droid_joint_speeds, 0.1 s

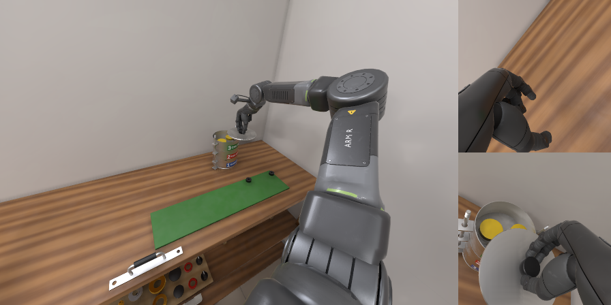R joints -11 122 -5 74 116 -44 17, 473 -643 243, -1 0 -100, 88 -48 -1, 24, tips 15 25 125, 24 64 126, 6 65 125, -11 42 56, -22 42 51. L joints 85 34 -77 55 95 -58 -25, 671 226 98, 0 0 -100, -76 65 0, 35, tips 15 -12 124, 15 -81 125, 6 -43 74, -10 -40 66, -21 -39 60. Torso joints 264. Base. Head -49 31. Camera 84 -70 553, 53 -65 -54, -76 -65 5

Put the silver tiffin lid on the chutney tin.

[-1.15, 0.28, 0.82, -0.89, 0.51, -0.05, -0.37, 0.90, 0.000, 0.000, 0.000, 0.000, 0.000, 0.000, 0.000, 0.000, 0.000, 0.000, 0.000, 0.000, 0.000, 0.000, 0.000, 0.01, 0.01, 0.00, 0.03, 0.00, -0.01, 0.02, 0.63, 0.000, 0.000, 0.000, 0.000, 0.000, 0.000, 0.000, 0.000, 0.000, 0.000, 0.000, 0.000, 0.000, 0.000, 0.000, -0.005, 0.000, 0.000, 0.00, 0.00, 0.00]
